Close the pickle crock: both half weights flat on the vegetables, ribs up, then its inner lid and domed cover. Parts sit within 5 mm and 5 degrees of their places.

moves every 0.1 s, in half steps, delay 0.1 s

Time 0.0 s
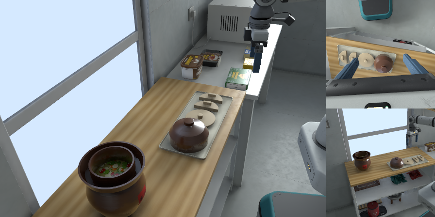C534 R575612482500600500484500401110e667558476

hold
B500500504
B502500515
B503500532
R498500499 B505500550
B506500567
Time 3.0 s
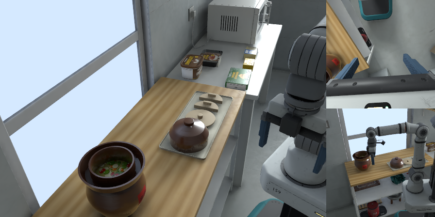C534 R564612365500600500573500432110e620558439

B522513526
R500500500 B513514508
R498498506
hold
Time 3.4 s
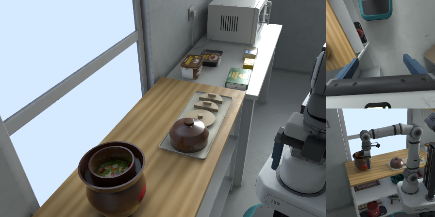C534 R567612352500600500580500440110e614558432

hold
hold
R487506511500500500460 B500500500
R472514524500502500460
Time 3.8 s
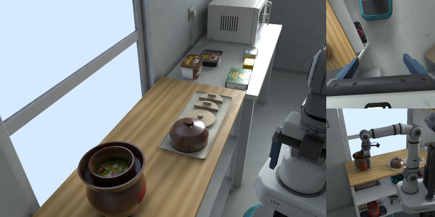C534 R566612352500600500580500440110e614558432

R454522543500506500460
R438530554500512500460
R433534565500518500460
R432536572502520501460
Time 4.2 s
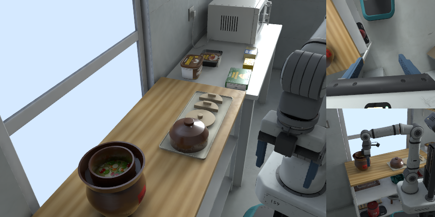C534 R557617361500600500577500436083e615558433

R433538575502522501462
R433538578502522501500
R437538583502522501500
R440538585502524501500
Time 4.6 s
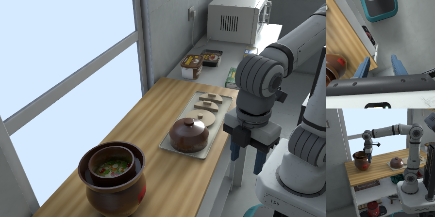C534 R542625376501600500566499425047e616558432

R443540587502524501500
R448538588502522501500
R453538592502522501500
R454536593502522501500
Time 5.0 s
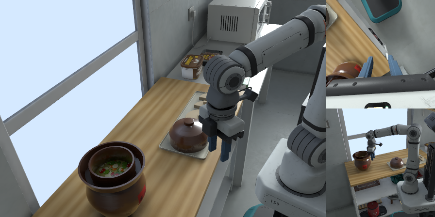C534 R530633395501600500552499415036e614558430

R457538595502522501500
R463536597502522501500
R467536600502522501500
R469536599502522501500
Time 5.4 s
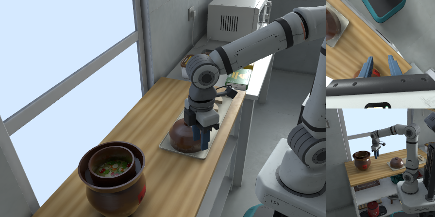C534 R522640413500600500540499408036e609558429

R476536601502520501500
R479534603502520501500
R483534604502520501500
R486534604503520500500
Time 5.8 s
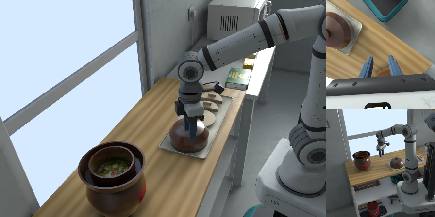C534 R516649437500600499523499403036e602558430

R492534606503520500500
R496532606502520501500
R502532606500518500500
R505532605500518500500
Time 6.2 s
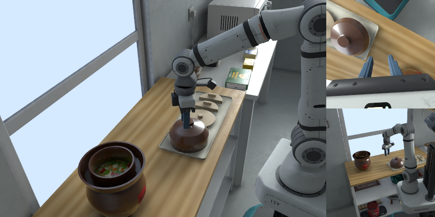C534 R514656460500600500508500400036e594559434

R508532605503518500500
R513530604503518500500
R518528605503518500500
R522528605502518501500
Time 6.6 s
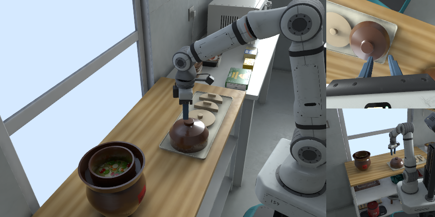C534 R516663482500600499495499400036e588562442

R526530603502516501500
R530528601501516498500
R535528600501516498500
R538526600503516500500
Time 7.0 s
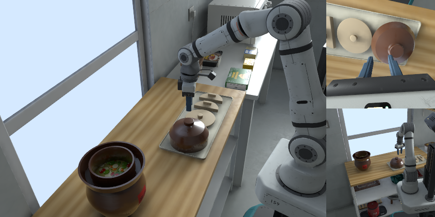C534 R520668501500600499484499401036e583565453

R542526598502516501500
R546526596500516500500
R550526594501514498500
R553524591503514500500
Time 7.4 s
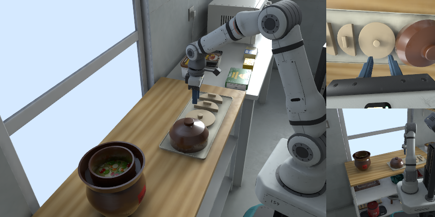C534 R530675525500600499471499404036e582569465

R553522583503514500500
R551520572500512500500
R540516554500510500500
R526510536
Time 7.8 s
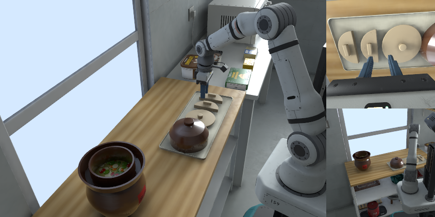C534 R542680543500600499461499408036e584574476

R513504517
R504500505501502498500
hold
hold
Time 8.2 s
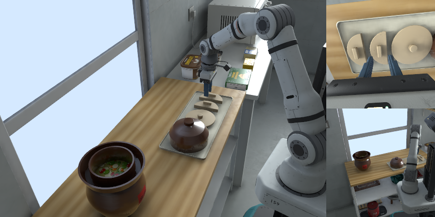C534 R545681548500600500459500409036e584575479

R500514500500498500500
R502530501
R500542503500498500500
R500546503
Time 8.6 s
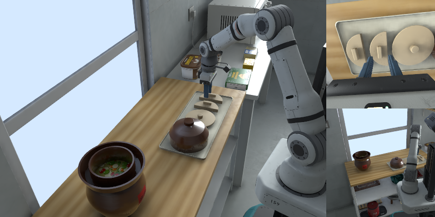C534 R545684548500600500459500409036e584576480

R500542503
R502534501500498500491
R500526500
R500524500
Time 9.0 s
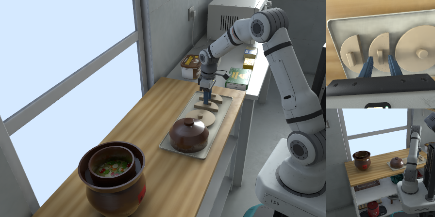C534 R545693549500600500460500408036e582580484

R500516500
hold
hold
R498498499500500500473
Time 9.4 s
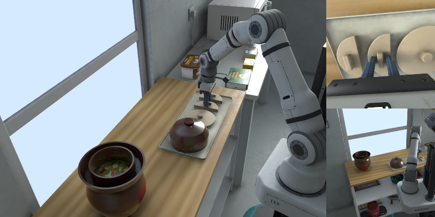C534 R546696549500600500460500408027e581581485

hold
hold
hold
hold
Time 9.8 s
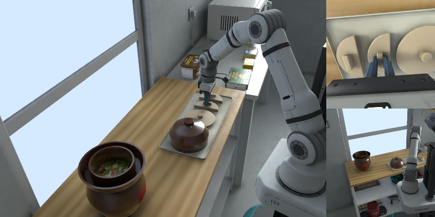C534 R545696549500600500460500408014e581581485

hold
R498482499
R496462492
R482442474
R469432455
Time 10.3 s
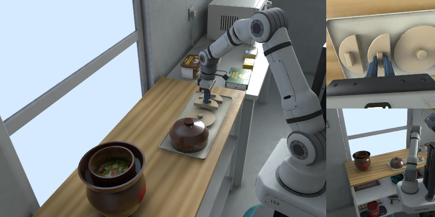C534 R545691548500600500460500408014e582579483

R456430438
R452436427500502500500
R448442422
R445446420
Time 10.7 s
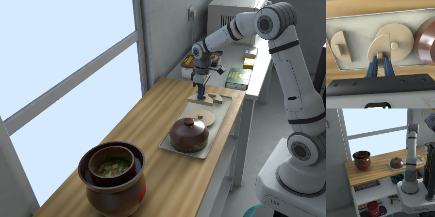C534 R535677534500600500460500409014e582572471

R446448418
R444452417
R444454417
R443456416
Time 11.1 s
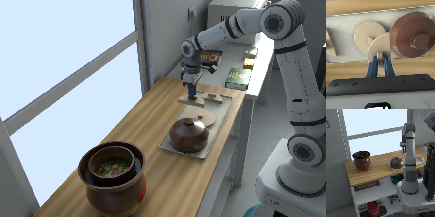C534 R525668518500600500460501409014e582567459

R443458416
R441458415
R441462415
R441464415
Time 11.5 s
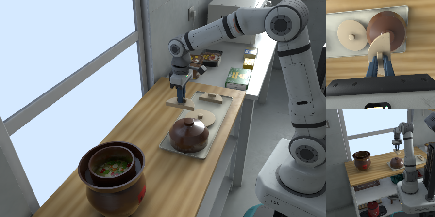C534 R511658498501600500460501409014e582565450

R441464412
R441466412
R439470413
R439472413
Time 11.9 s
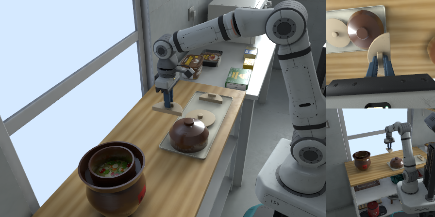C534 R498650479501600500460501409014e580564444

R439474411
R439476411
R439478411499502502500
R439480411
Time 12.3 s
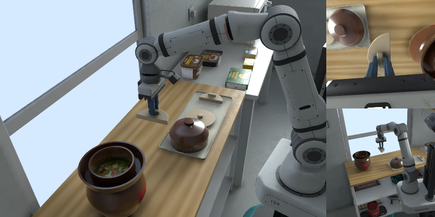C534 R487646462501600500460501409014e574566439

R440484409
R437488409
R437492409
R439496411
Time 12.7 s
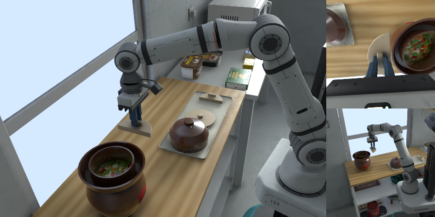C534 R472642440500600500459500409014e565570434

R444502417
R450506426
R463506443
R474506461
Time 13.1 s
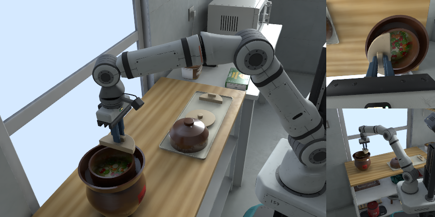C534 R460643422500600500459500409014e554576427

R489502482
hold
hold
R500498500
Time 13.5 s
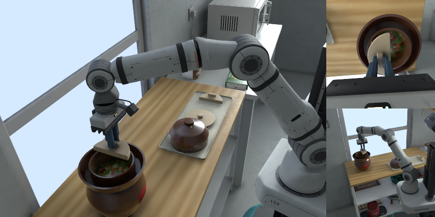C534 R458644419500600500459500409014e550579425

R500502500
R502514501
R500528503
R499540502500498500500
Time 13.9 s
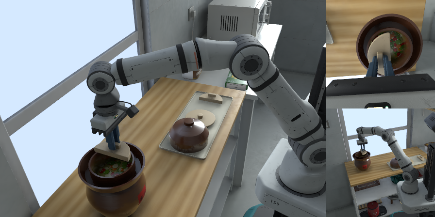C534 R458645419500600500459500409014e550579425

R500546500
R502546501
R502546501
R500542500
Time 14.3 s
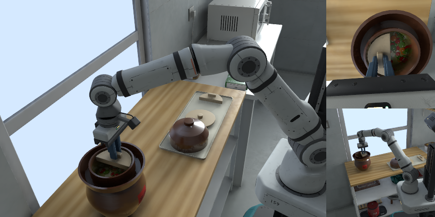C534 R458656419500600500460500409014e549580425

R500534500
R500524500
R500516500
hold
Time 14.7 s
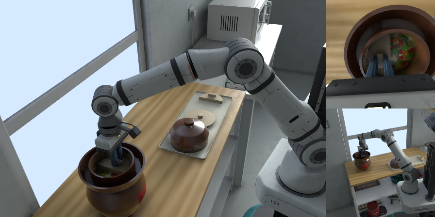C534 R458663419500600500460500409014e547581425

hold
R502504501500500500510
hold
hold
hold
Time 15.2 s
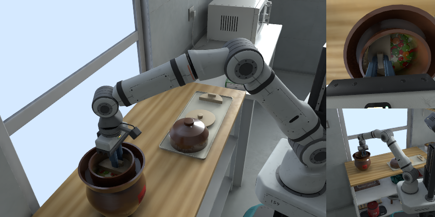C534 R458664419500600500460500409015e547581425

R500498500
R500482500
R500462500500502500500
R504444505500506500500
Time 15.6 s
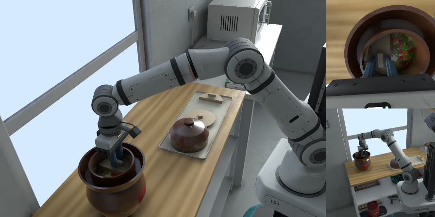C534 R458663419500600500460500409024e547581425

R508438513500510500512
R521458533500522500500
R534482552500532500500
R539498561500536500500
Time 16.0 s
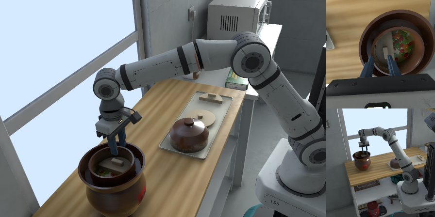C534 R461652424500600500448500414036e551578427

R541502562500536500500
R539506561500536500500
R539508561501538498500
R541510562501538498500
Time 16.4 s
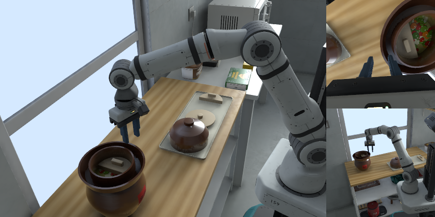C534 R470652437500600500427500432036e559573432

R539512561500536500500
R539510561500536500500
R539512561500538500500
R539512561500538500500
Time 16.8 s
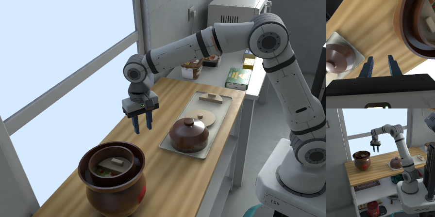C534 R478655451500600500411500455036e565570436

R539512561501536498500
R539514561501536498500
R539516561500536500500
R539514561500536500500
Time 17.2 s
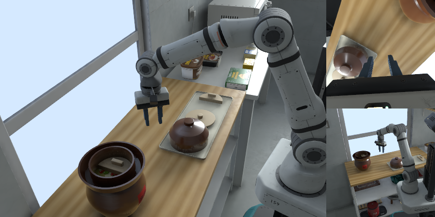C534 R487658464500600500402500481036e570568440

R539512561503538500500
R539514561501538498500
R539514561500536500500
R539516561500536500500
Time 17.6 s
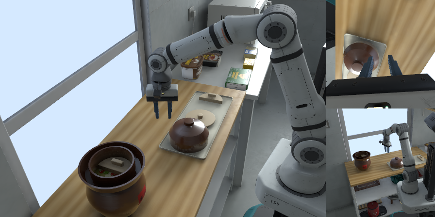C534 R495661477500600500400500509036e574567444

R541514560500536500500
R539514561501538498500
R538514560503538500500
R538516560502536501500
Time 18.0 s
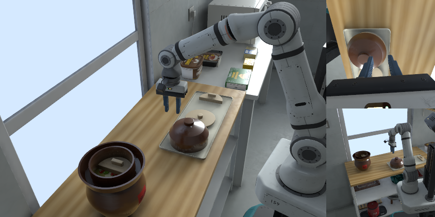C534 R504664491500600500407500537036e577566449

R541516560500536500500
R539516561500536500500
R538516560501536498500
R539516561501538498500
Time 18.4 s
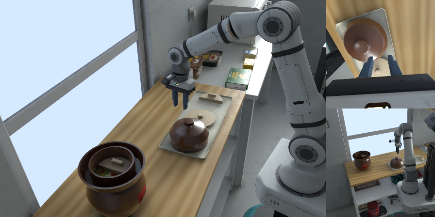C534 R512668504500600500420500560036e578567454

R539514561500538500500
R539514561500536500500
R539516561500536500500
R539518561501536498500
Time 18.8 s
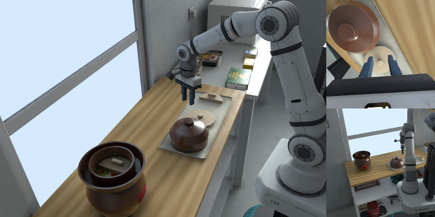C534 R521671517500600499440500580036e579568460

R541516560501536498500
R539514558502538501500
R538514560502538501500
R539516561501536498500
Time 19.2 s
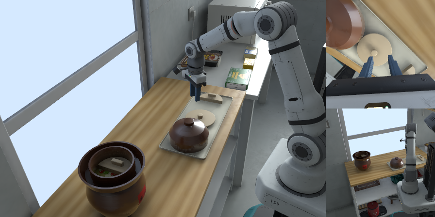C534 R530675530499600500465500594036e581571467

R539518561501536498500
R539516561500536500500
R541514560500536500500
R538514560500538500500
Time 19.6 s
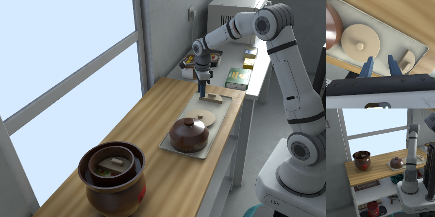C534 R538678544500600499492501600036e582574475

R538514560501538498500
R541516560501536498500
R539516558502536501500
R536514556502534501500
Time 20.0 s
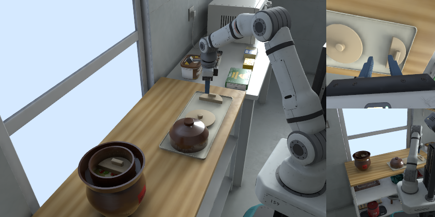C534 R547682557500600499520501598036e584579483

R532510551501530498500
R524508538501522498500
R517506525500516500500
R509502512
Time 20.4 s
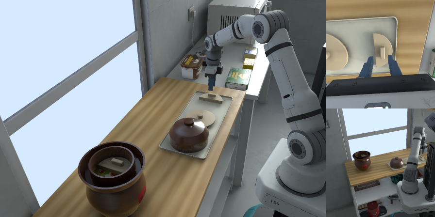C534 R553684566500600500539500592036e586583490

hold
R500500500
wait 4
R498500499
hold
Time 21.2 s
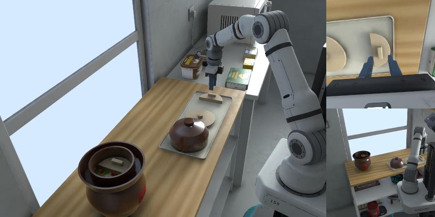C534 R554684567500600500541500591036e586584491

hold
hold
R500516500
R501534498500502500500
R501542498
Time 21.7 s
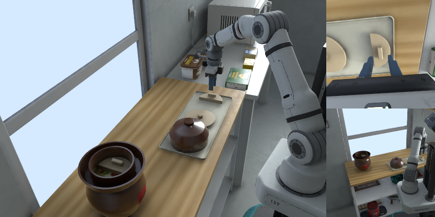C534 R553684567500600500541500591036e586584492

R500538497500500500492
R500534497
R500528500
R500516500
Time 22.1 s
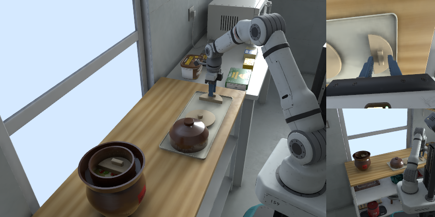C534 R554694567500600499541501591030e585587494

hold
hold
R500500500500500500473
hold
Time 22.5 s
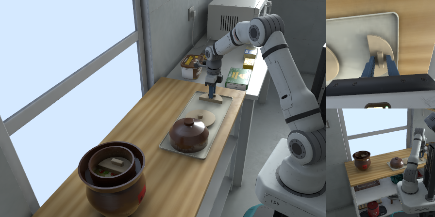C534 R554696567500600500541500591028e584588495

hold
hold
hold
hold
R498480496
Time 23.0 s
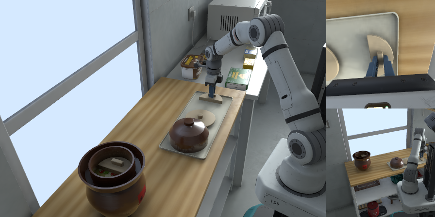C534 R554696567500600500541500591014e584588495

R494462491500498500500
R485450474502490501500
R472448457500480500500
R465448447500470500500
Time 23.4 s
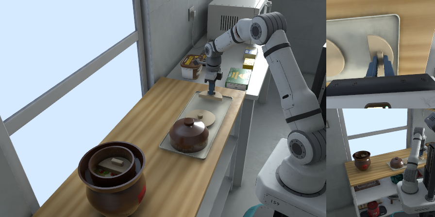C534 R552690564500600500538500592014e585584491

R462454440500464500500
R461458439500462500500
R461460439500462500500
R460464436500462500500
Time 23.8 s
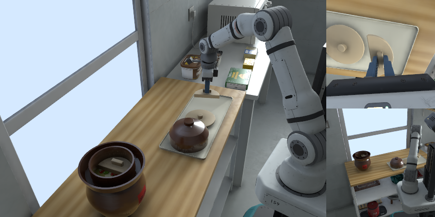C534 R544680552500600500514500599014e584577481

R460464436500462500500
R458466435498462499500
R458468435497462500500
R458468435499462502500
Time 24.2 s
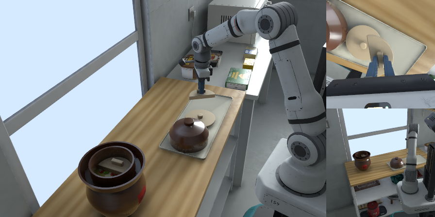C534 R535673538500600500485500599014e583571470

R458468435500464500500
R458470435500464500500
R458470435500462500500
R460470433500462500500
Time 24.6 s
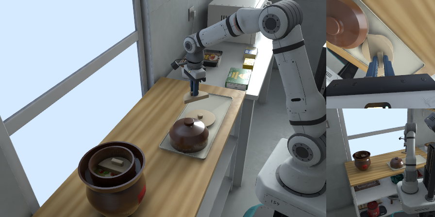C534 R526666524500600500458500591014e583568462

R460472433497462500500
R458474435497462500500
R456474435500462500500
R457472434500462500500
